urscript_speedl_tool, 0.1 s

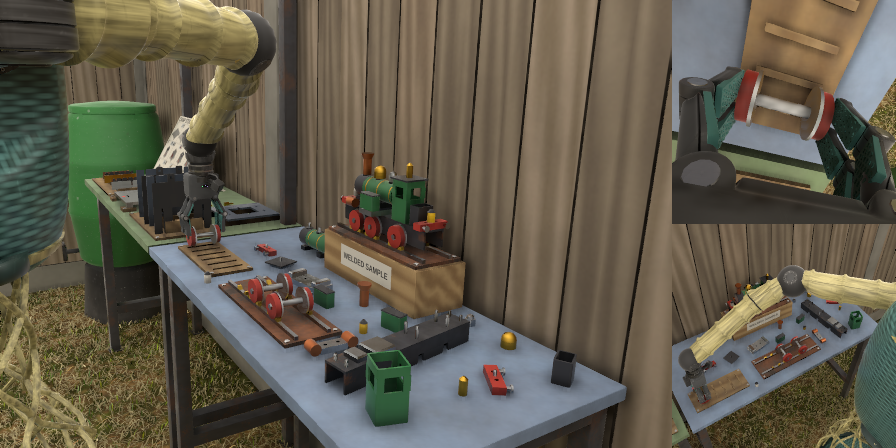R -346 419 1514, 0 100 0, -86 0 -51, 80. Base. Camera 484, 0 26 97, 100 -2 0

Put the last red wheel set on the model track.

speedl(in_tool([0.086, 0.001, -0.081, 0.00, 0.00, 0.00]), a=5)
rq_move(98)
set_base([0.000, 0.000, 0.00])
